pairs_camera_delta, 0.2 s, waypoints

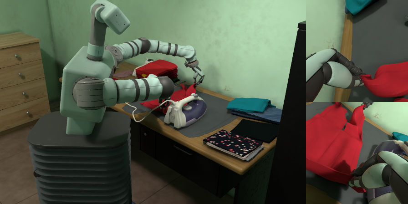R 51 31 1667, -15 82 55, 87 -15 46, 0, tips 12 36 105, 19 44 106, 4 40 105. L 264 -108 1889, -24 87 43, -97 -26 -1, 0, tips 10 -35 105, 19 -42 106, 4 -37 103. Camera 788, -1 -91 -42

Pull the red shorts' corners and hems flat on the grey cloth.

R: rotation rx=+0.0 ry=+0.1 rz=+0.0 thumb thumb_x=+7 thumb_y=+44 thumb_z=-31 index index_x=-5 index_y=-32 index_z=-20 middle middle_x=+1 middle_y=-12 middle_z=-8 | L: position x=+2 y=-1 z=+0 rotation rx=+1.0 ry=-0.5 rz=-0.2 thumb thumb_x=+10 thumb_y=-43 thumb_z=-31 index index_x=-5 index_y=+31 index_z=-20 middle middle_x=+0 middle_y=+9 middle_z=-6
